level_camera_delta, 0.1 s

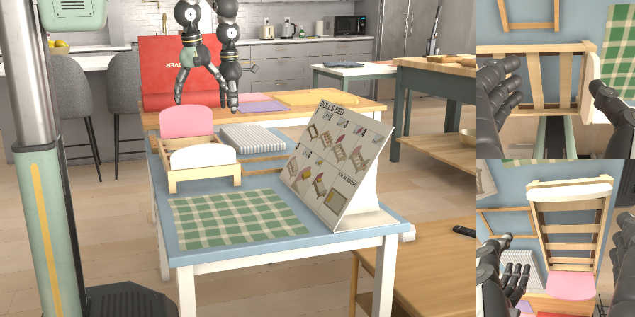R -117 219 1342, 10 98 16, -97 13 -22, 126, tips 0 -75 145, 23 74 147, 0 74 147, -23 74 147. L -29 284 1460, 2 100 0, 15 0 -99, 77, tips 0 48 145, 23 -46 147, 0 -46 147, -23 -46 146. Base. Camera 534, -1 31 95, 100 3 0

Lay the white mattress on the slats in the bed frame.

R506487552498501495500i500500500m500500500r500500500 L530480535500504500501t500501500i500500500m500500500r500499500 B500500500
